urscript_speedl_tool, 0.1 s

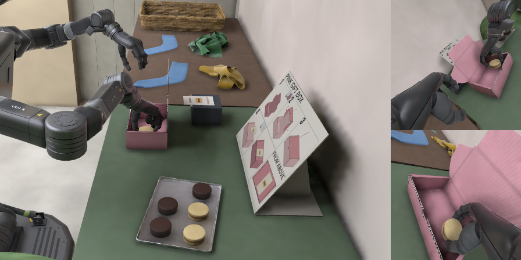R -128 710 1212, 0 100 0, 80 0 60, 50, tips 15 13 125, 24 78 125, 6 78 125, -10 42 56, -22 42 51. L -198 589 1478, 29 94 -18, -81 34 48, 52, tips 15 -13 124, 24 -80 125, 7 -80 125, -10 -40 66, -21 -39 60. Base. Camera 760, 3 50 86, 100 -6 0

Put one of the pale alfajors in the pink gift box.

speedl(in_tool([0.000, -0.001, 0.053, 0.00, 0.00, 0.00]), a=5) # right
rq_move(160) # right
set_thumb([0.000, 0.000, 0.000]) # right
set_index([0.000, 0.000, 0.000]) # right
set_middle([0.000, 0.000, 0.000]) # right
set_ring([0.000, 0.000, 0.000]) # right
set_little([0.000, 0.000, 0.000]) # right
speedl(in_tool([0.000, 0.000, 0.000, 0.00, 0.00, 0.00]), a=5) # left
rq_move(116) # left
set_thumb([0.000, 0.000, 0.000]) # left
set_index([0.000, 0.000, 0.000]) # left
set_middle([0.000, 0.000, 0.000]) # left
set_ring([0.000, 0.000, 0.000]) # left
set_little([0.000, 0.000, 0.000]) # left
set_base([0.000, 0.000, 0.00])
